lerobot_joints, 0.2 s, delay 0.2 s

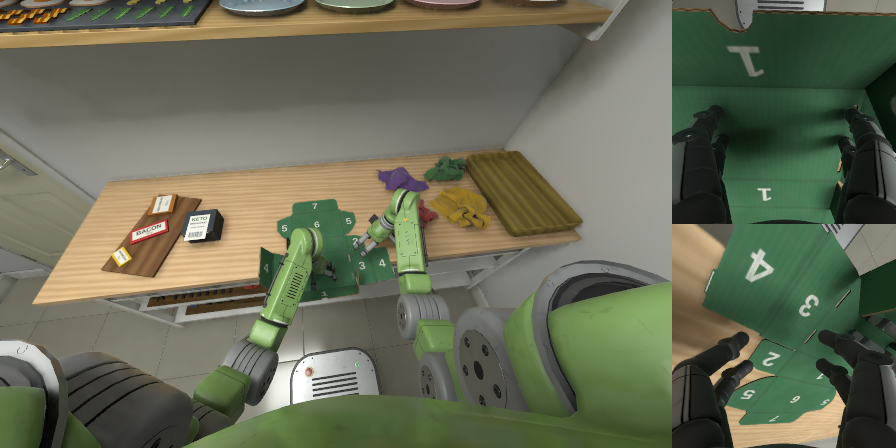R joints 9 -7 43 65 154 129 2, 492 -177 916, 2 35 -94, -60 75 27, 74, tips 18 -45 146, 18 45 147, -18 46 147, -18 -45 146. L joints -27 -11 33 80 135 128 72, 409 28 879, 0 -1 -100, 0 100 -1, 126, tips 18 74 147, 18 -74 146, -18 -74 147, -18 74 147. Torso joints 822. Base. Camera 99 -10 1658, 56 -7 -82, -13 -99 0
{"right_j1.pos": 9.3, "right_j2.pos": -7.0, "right_j3.pos": 43.3, "right_j4.pos": 64.9, "right_j5.pos": 154.3, "right_j6.pos": 129.2, "right_j7.pos": 1.9, "right_grip.pos": 59, "right_thumb_x.pos": 18.4, "right_thumb_y.pos": -45.1, "right_thumb_z.pos": 146.2, "right_index_x.pos": 18.4, "right_index_y.pos": 45.1, "right_index_z.pos": 146.7, "right_middle_x.pos": -18.4, "right_middle_y.pos": 45.6, "right_middle_z.pos": 146.5, "right_ring_x.pos": -18.4, "right_ring_y.pos": -45.4, "right_ring_z.pos": 146.4, "left_j1.pos": -27.0, "left_j2.pos": -11.1, "left_j3.pos": 32.9, "left_j4.pos": 80.4, "left_j5.pos": 134.8, "left_j6.pos": 127.5, "left_j7.pos": 71.6, "left_grip.pos": 100, "left_thumb_x.pos": 18.2, "left_thumb_y.pos": 73.9, "left_thumb_z.pos": 146.7, "left_index_x.pos": 18.4, "left_index_y.pos": -73.8, "left_index_z.pos": 146.5, "left_middle_x.pos": -18.4, "left_middle_y.pos": -73.6, "left_middle_z.pos": 147.2, "left_ring_x.pos": -18.4, "left_ring_y.pos": 73.9, "left_ring_z.pos": 146.9, "t1.pos": 822.0, "forward.pos": 0.0, "left.pos": 0.0, "turn_left.pos": 0.0}

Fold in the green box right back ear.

{"right_j1.pos": 11.1, "right_j2.pos": -1.4, "right_j3.pos": 39.8, "right_j4.pos": 60.4, "right_j5.pos": 158.0, "right_j6.pos": 128.8, "right_j7.pos": 7.2, "right_grip.pos": 59, "right_thumb_x.pos": 18.4, "right_thumb_y.pos": -45.9, "right_thumb_z.pos": 146.6, "right_index_x.pos": 18.4, "right_index_y.pos": 45.5, "right_index_z.pos": 146.3, "right_middle_x.pos": -18.4, "right_middle_y.pos": 46.1, "right_middle_z.pos": 146.5, "right_ring_x.pos": -18.4, "right_ring_y.pos": -46.0, "right_ring_z.pos": 146.6, "left_j1.pos": -24.4, "left_j2.pos": -5.6, "left_j3.pos": 29.4, "left_j4.pos": 75.4, "left_j5.pos": 137.7, "left_j6.pos": 122.9, "left_j7.pos": 71.9, "left_grip.pos": 100, "left_thumb_x.pos": 18.3, "left_thumb_y.pos": 73.1, "left_thumb_z.pos": 147.2, "left_index_x.pos": 18.4, "left_index_y.pos": -73.7, "left_index_z.pos": 146.5, "left_middle_x.pos": -18.4, "left_middle_y.pos": -73.7, "left_middle_z.pos": 146.1, "left_ring_x.pos": -18.4, "left_ring_y.pos": 74.2, "left_ring_z.pos": 146.8, "t1.pos": 821.8, "forward.pos": 0.1, "left.pos": 0.1, "turn_left.pos": 0.0}
